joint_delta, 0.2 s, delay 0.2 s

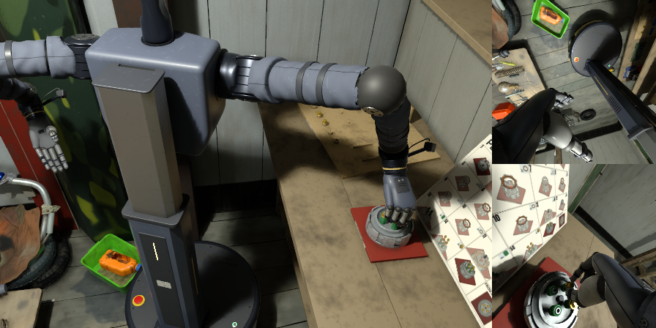R joints 52 125 -107 113 -111 68 -26, 17 -638 895, 0 0 -100, -91 -42 0, 5, tips 14 33 125, 15 61 125, 6 44 74, -9 40 66, -21 39 60. L joints 75 122 -126 118 105 -81 37, 11 377 912, -63 -77 -9, -1 -11 99, 96, tips 15 12 123, 21 -106 124, 4 -106 125, -13 -107 122, -28 -104 102. Torso joints 732. Base. Camera -802 -437 1798, 70 19 -69, 25 -97 -1

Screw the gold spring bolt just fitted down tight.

R504492504483533515517497t501500500i501493500m500499499r500500500l500500499 L500500500501500500501500 B500500500
